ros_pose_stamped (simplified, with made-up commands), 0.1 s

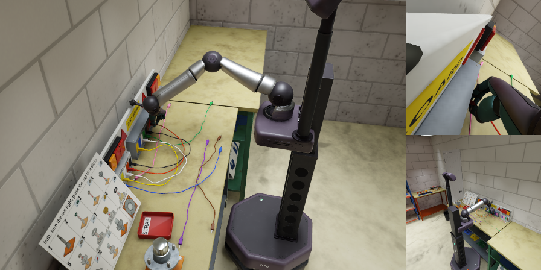R 684 27 921, 12 0 -99, 2 -100 0, 5, tips 11 39 123, 22 60 126, 4 58 125, -10 42 56, -22 42 52. Base. Camera 63 1468 2070, 19 -76 -62, -97 -24 0
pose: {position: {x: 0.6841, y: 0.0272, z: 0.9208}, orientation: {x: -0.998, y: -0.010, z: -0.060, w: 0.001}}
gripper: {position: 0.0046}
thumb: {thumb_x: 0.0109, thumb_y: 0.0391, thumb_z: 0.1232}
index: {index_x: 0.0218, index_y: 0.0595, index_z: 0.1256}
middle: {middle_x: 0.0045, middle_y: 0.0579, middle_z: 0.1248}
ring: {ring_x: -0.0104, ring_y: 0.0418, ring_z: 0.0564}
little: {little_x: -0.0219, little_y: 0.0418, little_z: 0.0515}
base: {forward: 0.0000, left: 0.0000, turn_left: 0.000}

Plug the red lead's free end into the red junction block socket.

pose: {position: {x: 0.6885, y: 0.0282, z: 0.9231}, orientation: {x: -0.997, y: -0.016, z: -0.070, w: 0.003}}
gripper: {position: 0.0000}
thumb: {thumb_x: 0.0214, thumb_y: 0.0799, thumb_z: 0.0972}
index: {index_x: 0.0193, index_y: 0.0342, index_z: 0.1135}
middle: {middle_x: 0.0050, middle_y: 0.0366, middle_z: 0.1126}
ring: {ring_x: -0.0103, ring_y: 0.0437, ring_z: 0.0555}
little: {little_x: -0.0217, little_y: 0.0417, little_z: 0.0510}
base: {forward: 0.0002, left: 0.0000, turn_left: 0.000}
